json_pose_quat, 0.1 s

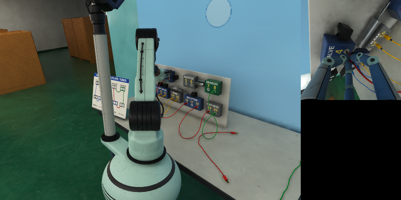R 566 466 262, 77 20 -60, -62 6 -78, 5, tips 0 -11 147, 9 2 143, -12 -1 144. Base. Camera -413 -542 738, 57 71 -41, 76 -65 -7
{"arm": {"position": [0.566, 0.466, 0.262], "rotation": [0.382, -0.644, 0.620, -0.233], "gripper": 0.005, "thumb": [0.000, -0.011, 0.147], "index": [0.009, 0.002, 0.143], "middle": [-0.012, -0.001, 0.144]}, "base": [0.000, 0.000, 0.000]}

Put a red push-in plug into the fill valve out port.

{"arm": {"position": [0.575, 0.465, 0.263], "gripper": 0.007, "thumb": [0.000, -0.010, 0.147], "index": [-0.013, -0.005, 0.127], "middle": [0.010, -0.003, 0.131]}}
